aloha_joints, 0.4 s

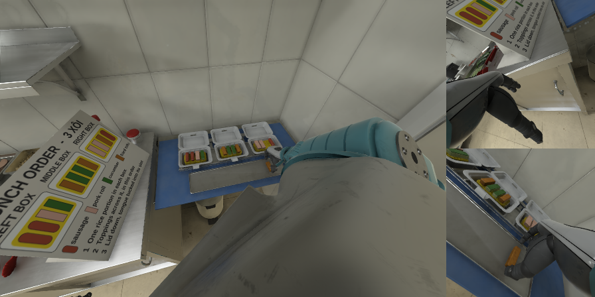R joints -53 27 34 124 23 -48 35, 195 -504 45, 0 0 -100, 82 -57 0, 40, tips 15 9 125, 15 84 125, 6 43 74. L joints -29 21 -8 135 -1 -65 23, 281 237 41, 0 0 -100, -100 0 0, 96, tips 15 12 123, 21 -106 124, 4 -106 125. Torso joints 425. Base. Head -48 49. Camera 86 -57 628, 44 -48 -76, -74 -67 0
[-0.507, 0.363, -0.144, 2.357, -0.010, -1.127, 0.393, 1.00, 0.015, 0.012, 0.123, 0.021, -0.106, 0.124, 0.004, -0.106, 0.125, -0.920, 0.479, 0.596, 2.158, 0.402, -0.840, 0.611, 0.41, 0.015, 0.009, 0.125, 0.015, 0.084, 0.125, 0.006, 0.043, 0.074, 0.425, 0.000, 0.000, 0.000, -0.833, 0.862]

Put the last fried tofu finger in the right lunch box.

[-0.508, 0.363, -0.144, 2.357, -0.010, -1.127, 0.393, 1.00, 0.015, 0.012, 0.123, 0.021, -0.106, 0.124, 0.004, -0.106, 0.125, -0.893, 0.466, 0.561, 2.110, 0.377, -0.806, 0.601, 0.34, 0.015, 0.013, 0.125, 0.015, 0.078, 0.125, 0.006, 0.043, 0.074, 0.425, 0.000, 0.000, 0.000, -0.833, 0.862]
